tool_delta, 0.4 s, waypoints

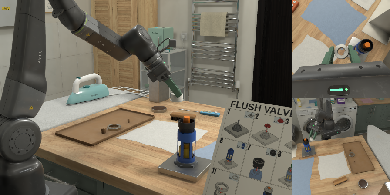R 102 293 1160, 60 80 1, 2 0 -100, 39. Base. Camera 1395, 0 26 97, 100 1 0

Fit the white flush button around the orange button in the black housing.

R515582514493500510498 B500500500
